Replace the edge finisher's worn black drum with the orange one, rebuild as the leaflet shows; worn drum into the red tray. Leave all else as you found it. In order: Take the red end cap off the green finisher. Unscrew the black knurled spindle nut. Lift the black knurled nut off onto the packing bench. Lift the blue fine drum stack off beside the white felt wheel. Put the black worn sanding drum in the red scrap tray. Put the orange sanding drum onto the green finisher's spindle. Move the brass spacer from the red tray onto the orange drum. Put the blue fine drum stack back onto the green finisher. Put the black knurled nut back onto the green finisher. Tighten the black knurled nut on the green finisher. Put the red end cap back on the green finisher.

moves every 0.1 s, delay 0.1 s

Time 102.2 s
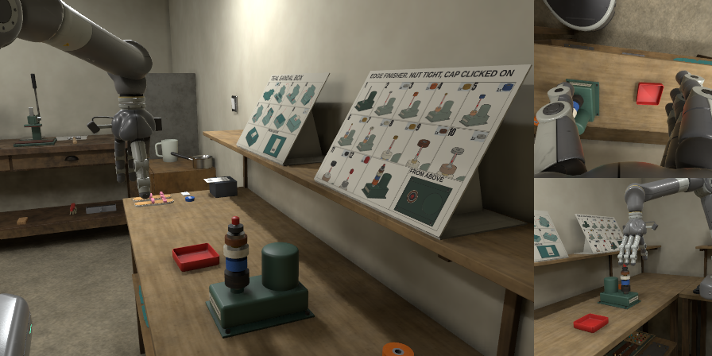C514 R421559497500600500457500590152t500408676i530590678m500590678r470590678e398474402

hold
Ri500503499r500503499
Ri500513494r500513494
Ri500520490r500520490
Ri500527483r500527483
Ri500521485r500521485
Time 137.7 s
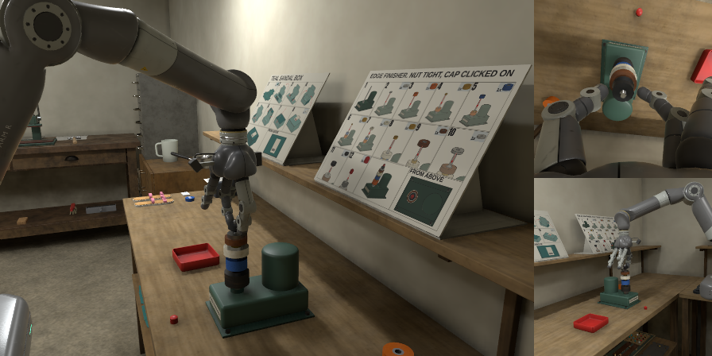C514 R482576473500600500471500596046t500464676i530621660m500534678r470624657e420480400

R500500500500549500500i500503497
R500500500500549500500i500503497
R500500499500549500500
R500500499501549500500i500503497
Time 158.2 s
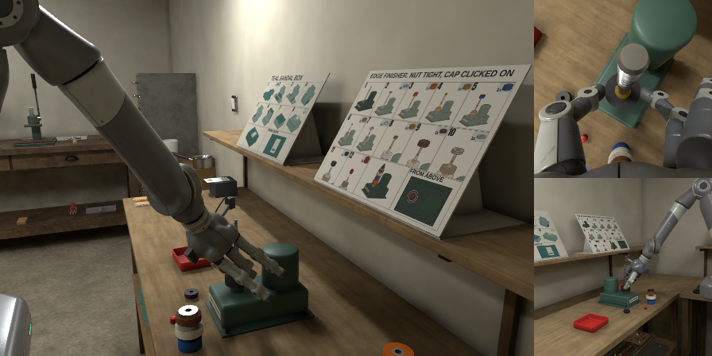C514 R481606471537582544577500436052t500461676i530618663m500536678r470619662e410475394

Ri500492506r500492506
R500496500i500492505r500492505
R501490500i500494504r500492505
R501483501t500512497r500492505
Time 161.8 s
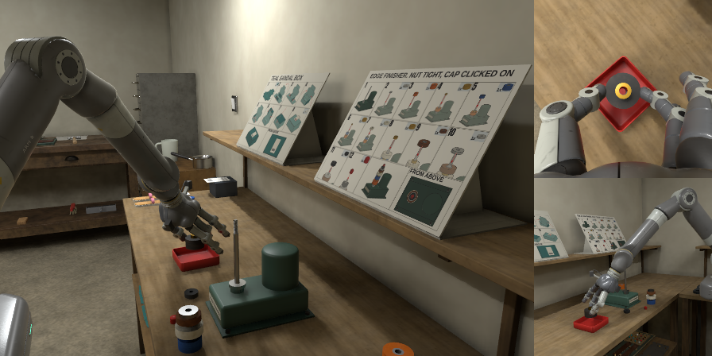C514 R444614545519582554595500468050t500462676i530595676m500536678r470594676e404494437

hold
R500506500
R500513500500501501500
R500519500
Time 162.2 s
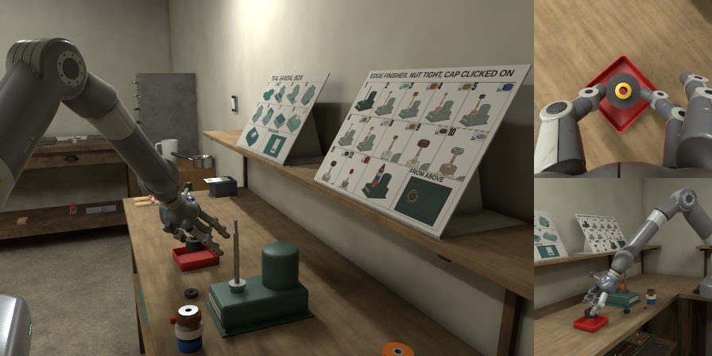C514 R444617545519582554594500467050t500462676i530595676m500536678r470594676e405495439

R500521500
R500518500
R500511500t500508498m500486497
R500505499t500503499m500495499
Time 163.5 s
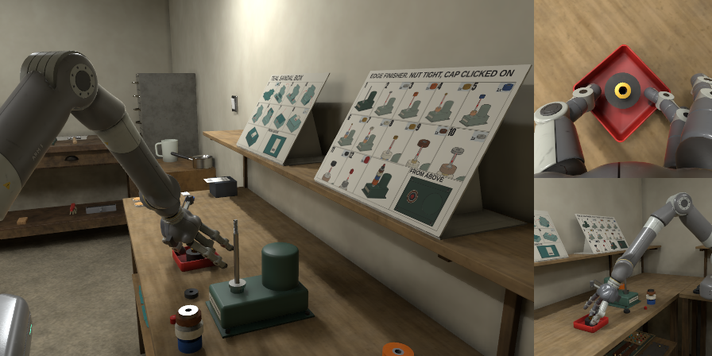C514 R444626546519582554594500467071t500452676i530612666m500546678r470612667e407499442

R499488498i500509493r500509492
R499482496r500505496
R499480494i500502498r500503498
R499482487500504500500
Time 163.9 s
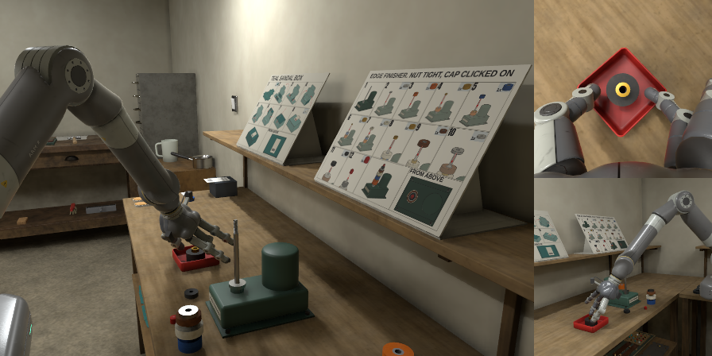C514 R443620544519582554594500467071t500452676i530624657m500546678r470624657e405495438

R498486476499508500500i500501499
R497486463499511500500i500504496
R499484451500515500500i500504496
R501485448500516500500e462479476
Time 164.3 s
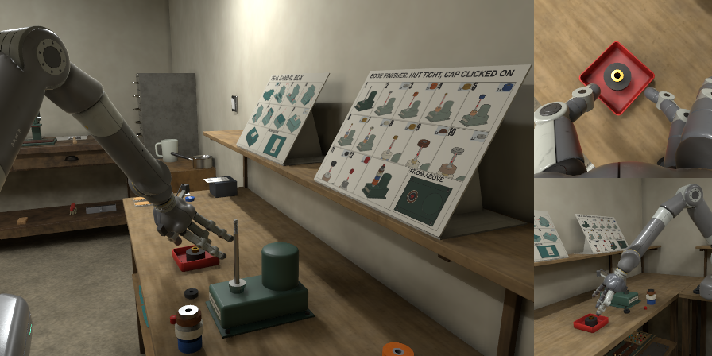C514 R443613531526582551589501455071t500451676i530622659m500546678r470625657e392486430

R503487450499515499500i500504496e467483477
R506489450499515499500
R509489448499515500500
R513489447499515500500e479489475
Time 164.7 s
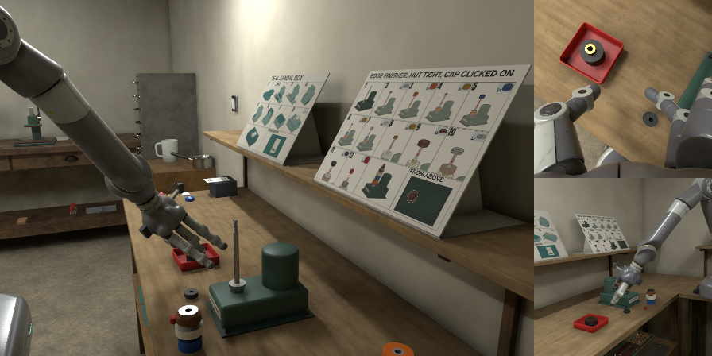C514 R445607509537582545577501436071t500451676i530622659m500546678r470624657e380479419

R518491445499514499500i500504496
R523493446499514499500
R527495448499514500500
R532497449499513500500
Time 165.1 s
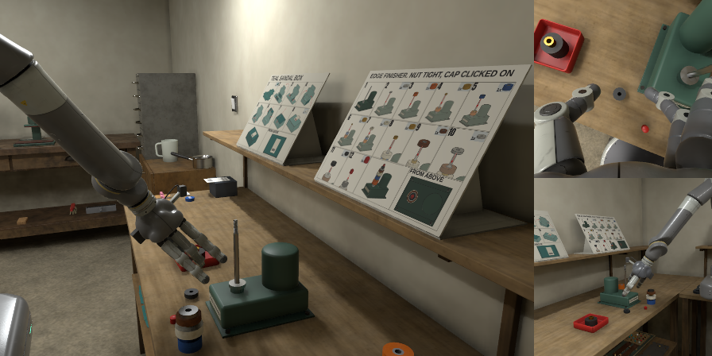C514 R453603485545582536561501421071t500451676i530622659m500546678r470624657e375476409

R536499452499511499500
R538500456499510499500
R539502461499510500500
R539503465500509500500
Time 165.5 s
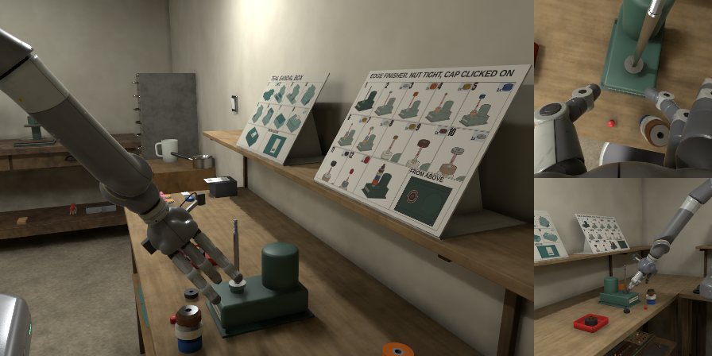C514 R469603464550582528548500412071t500451676i530622659m500546678r470624657e381474405

R535504471500507499500
R531504476499506499500
R530504479499505500500
R530504481500506500500
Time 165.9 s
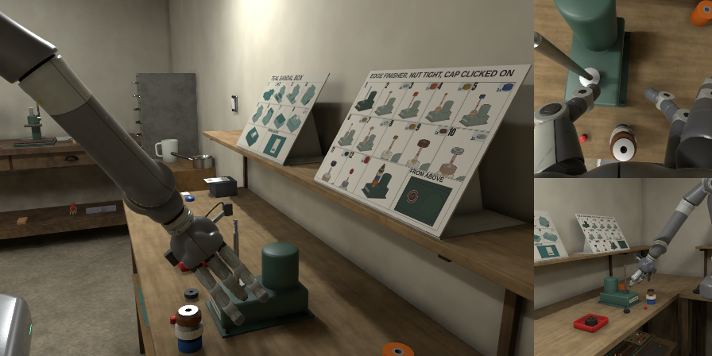C514 R484605452553582522539500408071t500451676i530622659m500546678r470624657e391475406

R530505481500506500500
R529505483500505500500
R531505483500506499500
R535507482500507499500
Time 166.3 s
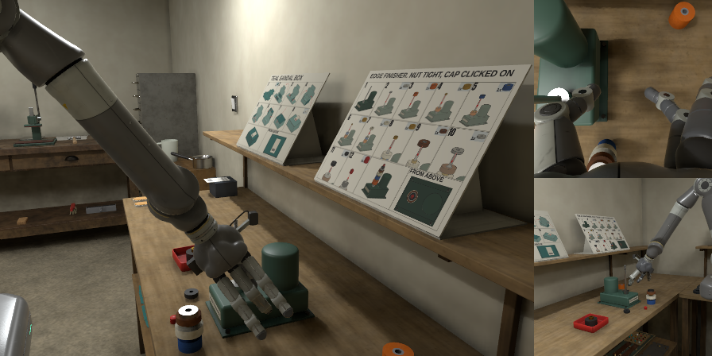C514 R498607444554582518531500405071t500451676i530622659m500546678r470624657e400477408

R539509483500508500500
R545510482500510500500e531514515
R551511481500511500500e533519520
R555513482500511500500e538523520
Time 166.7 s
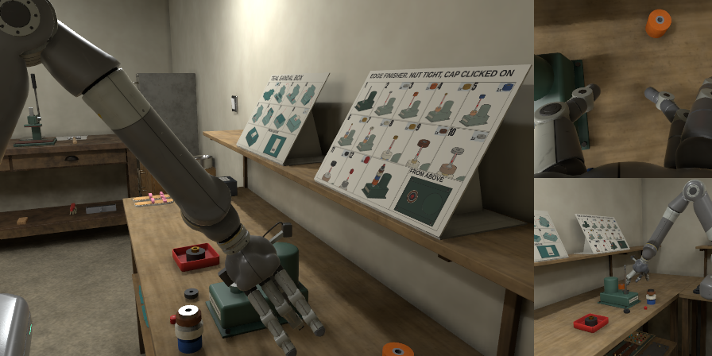C514 R516611436556582510518500402071t500451676i530622659m500546678r470624657e414482414

R560515482500511499500e542527518
R555514483500509499500
R546510485500506499500
R534506488500503499500
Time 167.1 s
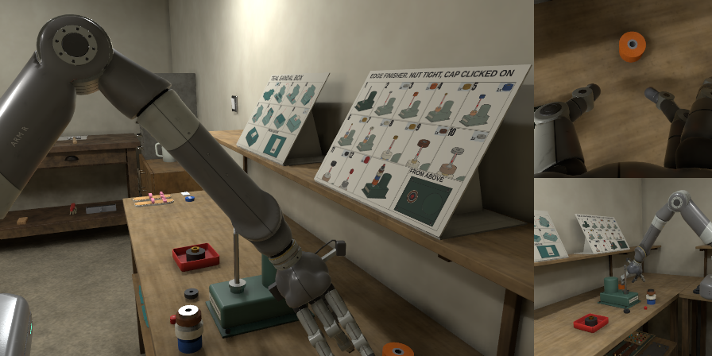C514 R540617428557582501503500400071t500451676i530622659m500546678r470624657e431494419

R523504491
R512502495
hold
hold
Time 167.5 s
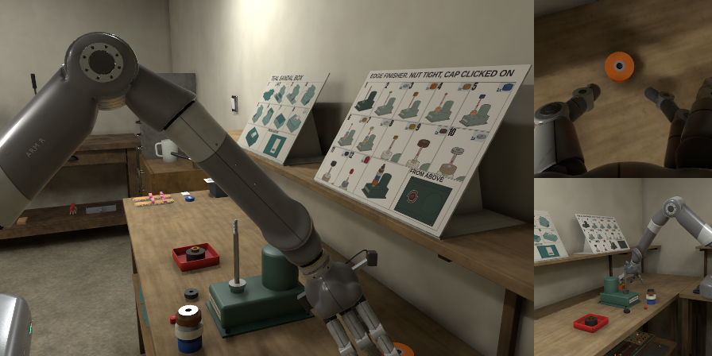C514 R549619425557582500501500400071t500451676i530622659m500546678r470624657e436496418

hold
R500500501
R504502502
R508505504
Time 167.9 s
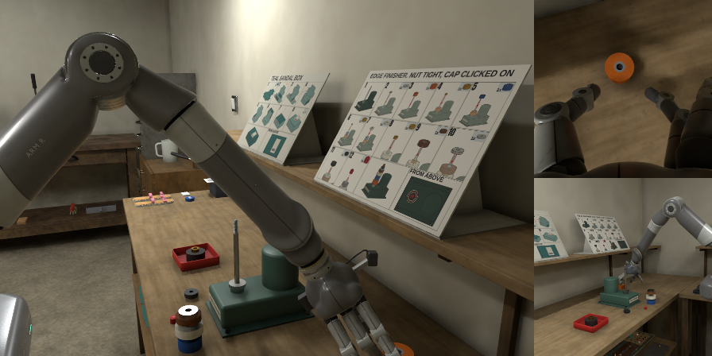C514 R549619425557582501501500400071t500451676i530622659m500546678r470624657e437497418

R513509504
R517510503
R519511501
R519510501t500504500i500503498m500496500
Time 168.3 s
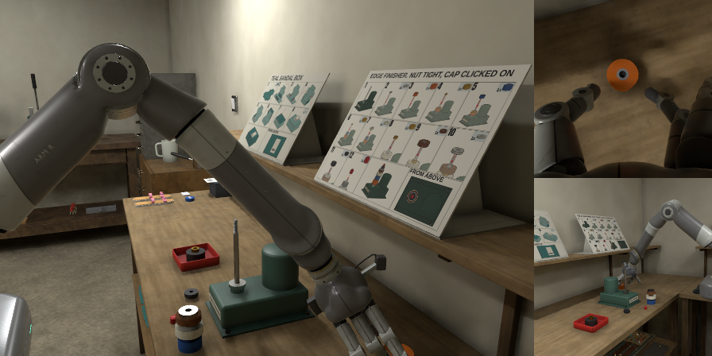C514 R555623427557582500501500400071t500451676i530622659m500546678r470624657e442503420

R515508500t500512500m500488500
R511506500t500512500m500488500
R506503500t500511500m500490500
R502502500t500502500i500499501m500496499
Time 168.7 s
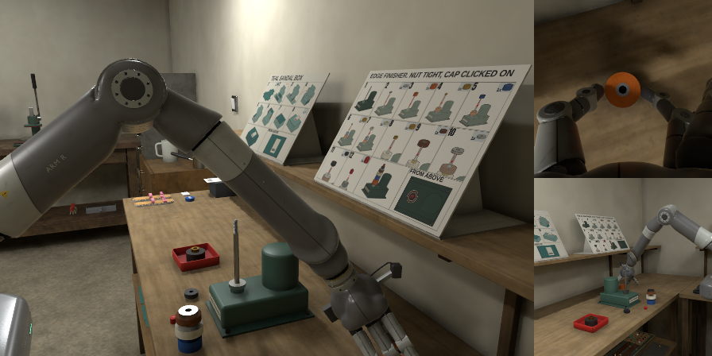C514 R562627427557582500501500400053t500460676i530624657m500537678r470624657e447507420

Rt500505499i500494505m500489498r500496503
Rt500509497i500493506m500482495r500492506
Rt500510498i500492506r500493506
Rt500512497i500492506m500481495r500492506
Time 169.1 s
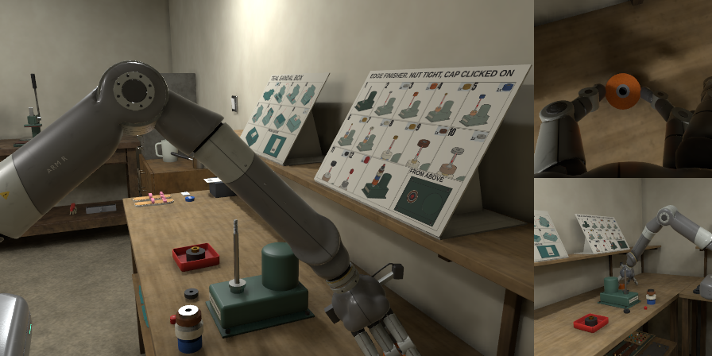C514 R562627427557582501501500400050t500461675i530619662m500535678r470619662e447507419

R500500500t500512498i500492506m500482496r500492506
R499496500i500492505r500492506
R497491501i500492505r500492505
R489487503500499500500i500492505r500493504
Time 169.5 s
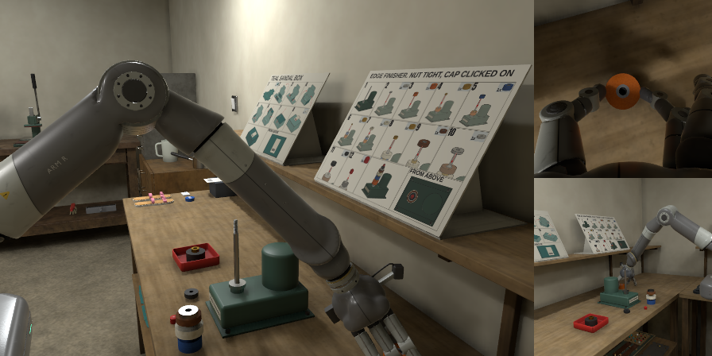C514 R561626427557582501501500400050t500462676i530609669m500535678r470610669e446505419

R477484505500497500500i500492505
R464480509500496500500i500492504r500495503
R454476513500495500500r500494503
R450473517500493500500i500496502
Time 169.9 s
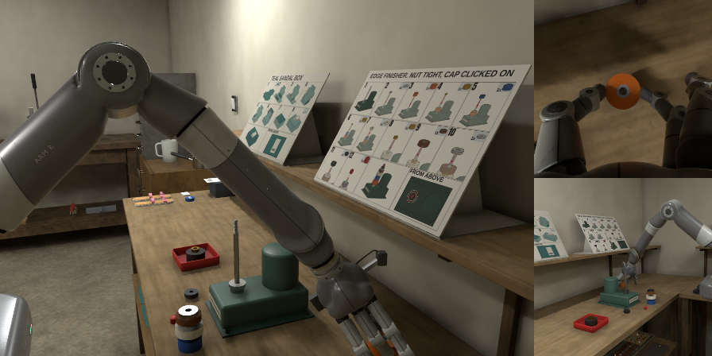C514 R549618430557582504506500400050t500462676i530599675m500535678r470602673e434494418

R451469518500492501500i500497501
R456464520500492501500i500497501r500497501
R460461523500492501500
R463459525500491501500r500497501
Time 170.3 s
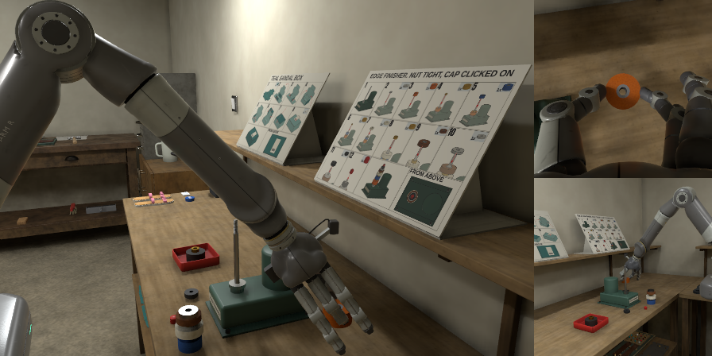C514 R528604439557582511518501402050t500462676i530595676m500535678r470597675e414482412

R466457525499491501500
R466456525499491501500
R465456525500491500500
R464457524500492500500
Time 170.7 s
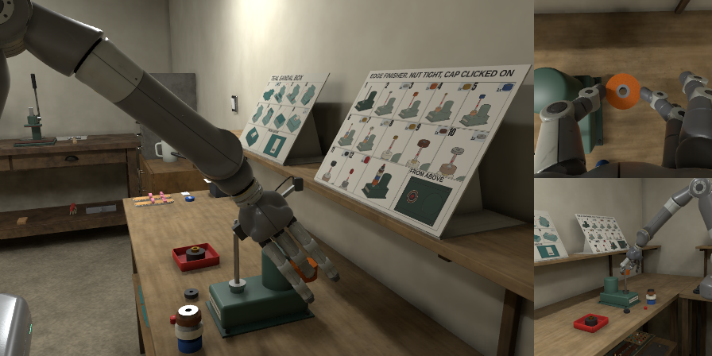C514 R513585450555582518532500405050t500462676i530594676m500535678r470595676e397474402

R463458525500493501500
R462461527500493501500
R461466528500493501500
R461478528500495500500
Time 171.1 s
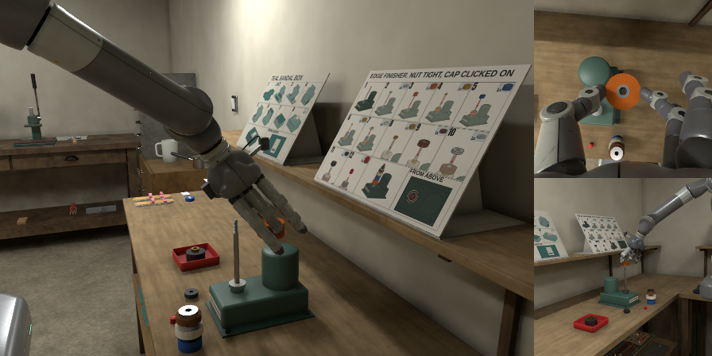C514 R496567461552582525543500409050t500462676i530594676m500535678r470595676e391470384

R463491526499497500500
R473501520
R484504512
R493503505
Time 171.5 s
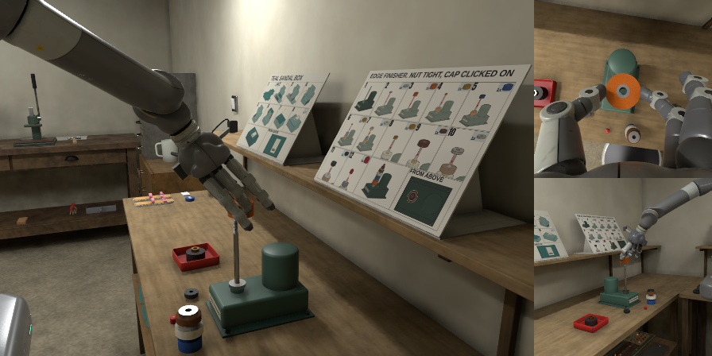C514 R482564471551582526546499411050t500462676i530594676m500535678r470595676e390470381

R498501501
hold
hold
R500502500
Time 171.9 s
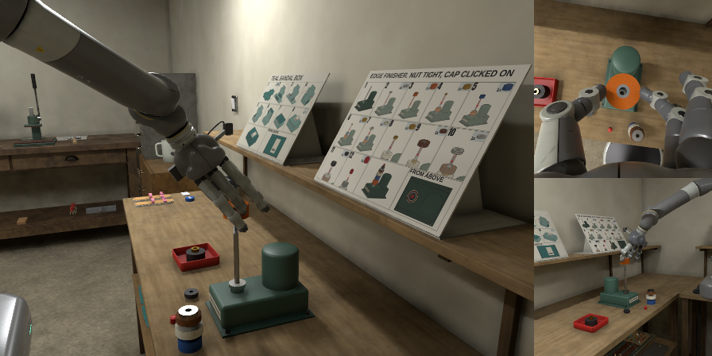C514 R481565472551582526546500411050t500462676i530594676m500535678r470595676e390470381

R499505500
R499507500
R500507500
R500505500
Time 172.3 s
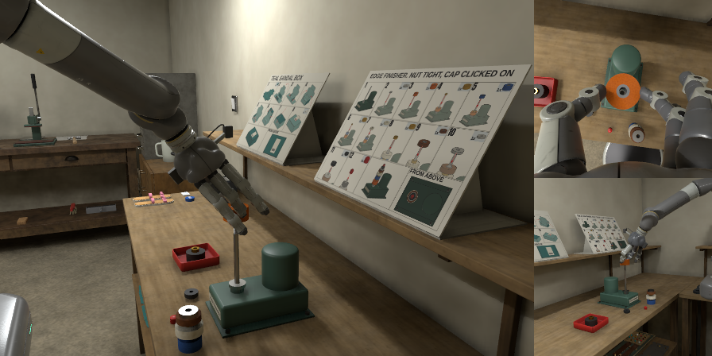C514 R481567472551582526546500411050t500462676i530594676m500535678r470595676e390470383

hold
hold
hold
R500505500
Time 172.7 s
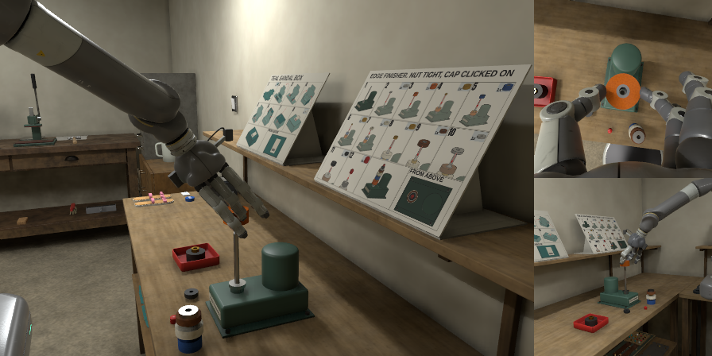C514 R481568472551582526546500411050t500462676i530594676m500535678r470595676e390470383

R500512500
R500522500
R500531500
R500537499
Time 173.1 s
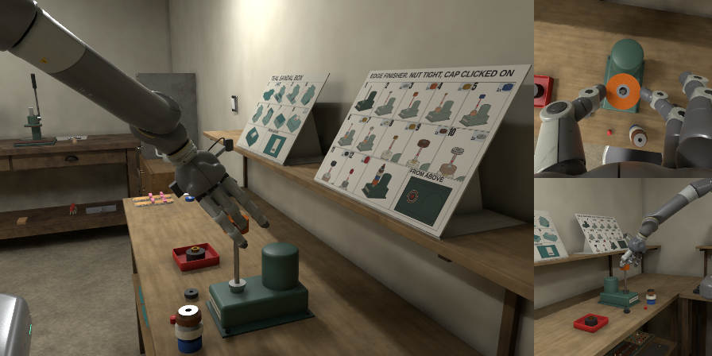C514 R481578472551582526546500411050t500462676i530594676m500535678r470595676e389471390

R500539500
R500540500
R500540500
R500535500
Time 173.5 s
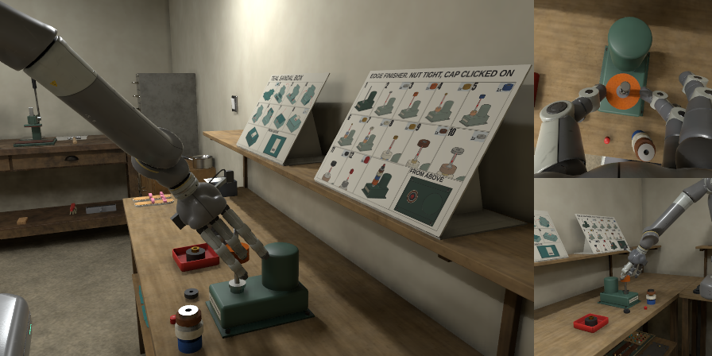C514 R481596472551582526546500411050t500462676i530594676m500535678r470595676e389474405

R500529499
R500520500
R500513500
R500506500
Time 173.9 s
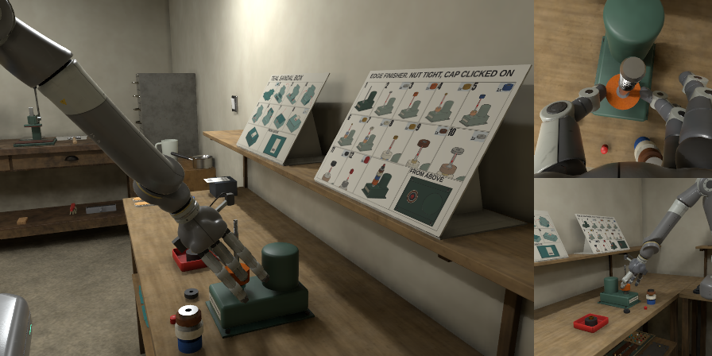C514 R481605472551582526546500411050t500462676i530594676m500535678r470595676e390477414

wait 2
R500500500t500511498
Rt500502502i500505498m500492500r500505498
Rt500482506i500514493m500515505r500514493
Rt500458504i500517491m500541504r500520488
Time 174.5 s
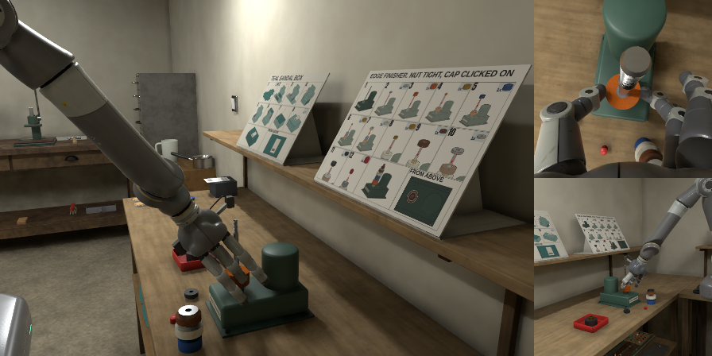C514 R480606472551582526546500411052t500461677i530597675m500536679r470598675e390477414

Rt500450498i500520487m500549499r500521486
Rt500462495i500516489r500516489
Ri500512490m500520495r500510492
Rt500494498i500507494
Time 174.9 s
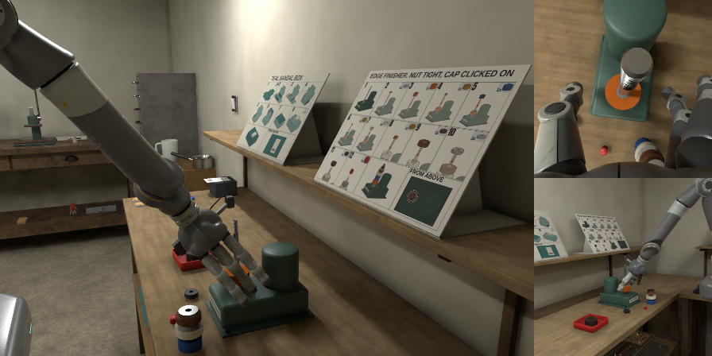C514 R481606472551582526546500411148t500413678i530620661m500584680r470622659e390477414

Rt500496498r500502498
R499499499t500497499r500504496
R496498497
R491495495
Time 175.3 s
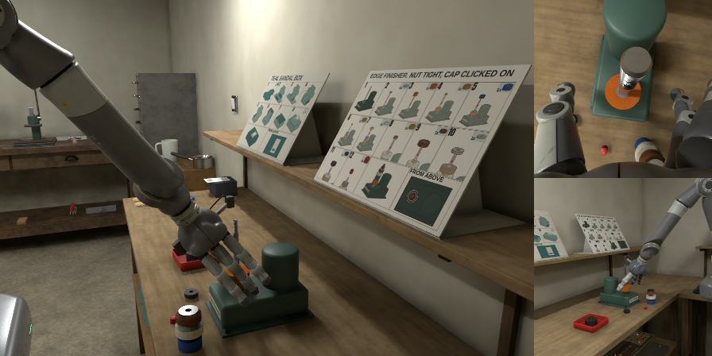C514 R480606472551582526546500411152t500407676i530625657m500590678r470622660e389477413

R485491493
R481488491r500503497e487492476
R483489493e490493478
R486493496t500504500m500497500e490496487
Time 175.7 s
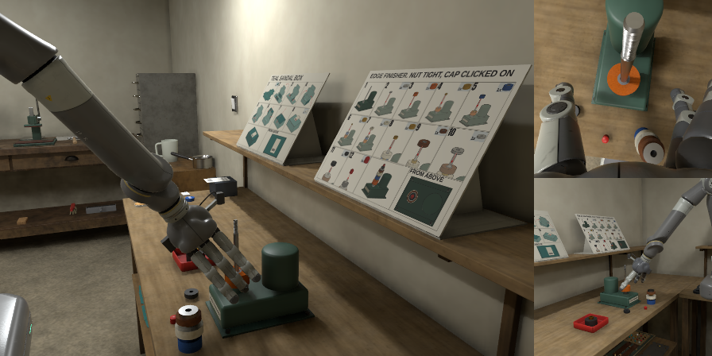C514 R473601468551582527546500411152t500407676i530625657m500591678r470621660e384474405

R486498508t500512500m500488500
R483501519499501501500t500511499m500488500
R480504530t500509499m500489500
R478506539499501501500t500508499m500489500
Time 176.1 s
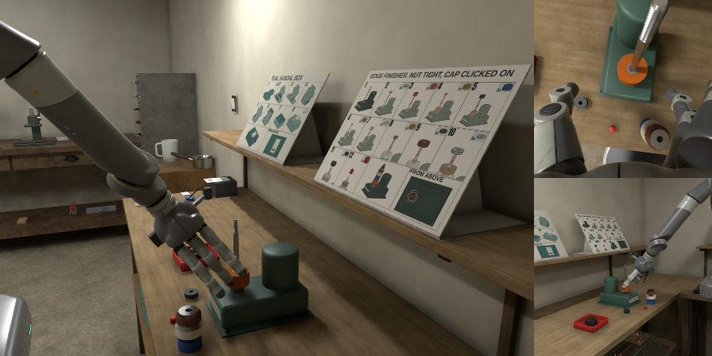C514 R466601473550582526545500411137t500418677i530625657m500578679r470621660e380475408

R476507545499501502500t500507500m500489500
R478508547498502502500t500507500m500489500
R483509547498502502500t500507500m500489500
R485511550498502503500t500507499m500489499
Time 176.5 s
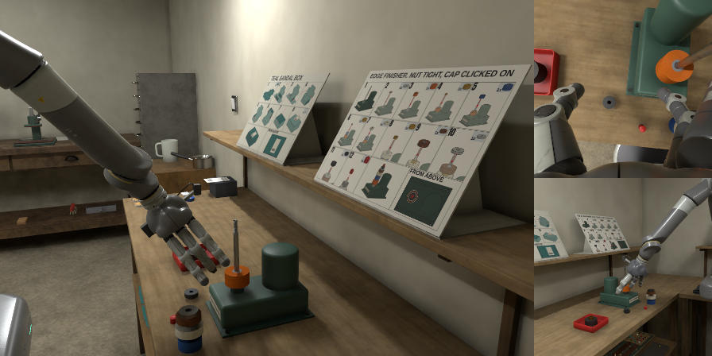C514 R456604493549584522543499410115t500427677i530625657m500565678r470621660e376481422

R488512550498502504500t500508499m500489499
R490511550499502504500t500508500m500488500
R491511550499502503500t500509500m500487496
R491511551499502503500t500509500m500488491
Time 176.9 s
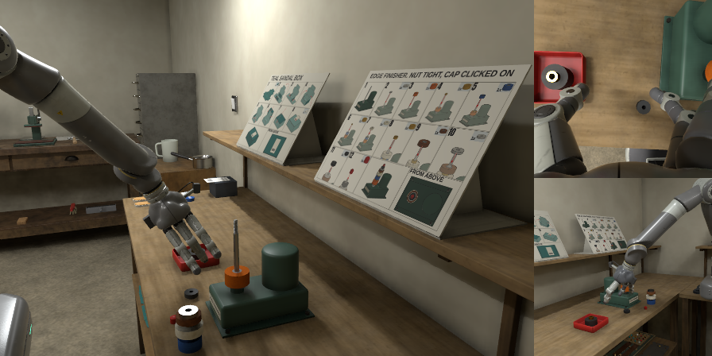C514 R451609515546587517539498408092t500435676i530625657m500551678r470621660e377492438

R491511551499502503500t500510500m500487484e508528532
R492511549499502502500t500510500m500488487e509530531
R493510543500501502500t500509500m500490492e507529526
R493509536500500501500t500511493m500497497e505526521
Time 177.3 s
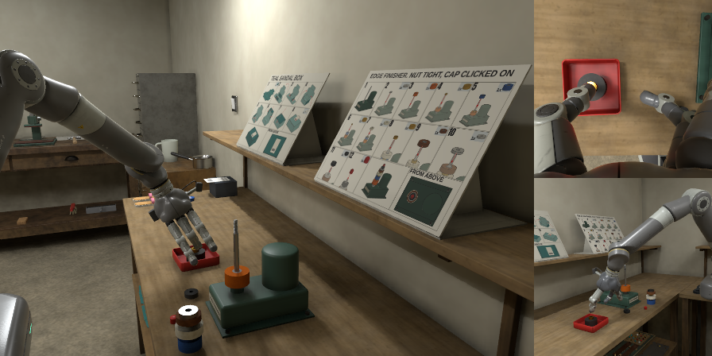C514 R447615537543589513535496407064t500446676i530625657m500533662r470621660e380505452

R496505525t500512488m500497499e503518514
R498503515501500500500t500511485e502510508
R499501507t500512487m500498500e501504503
Rt500510492e500501500
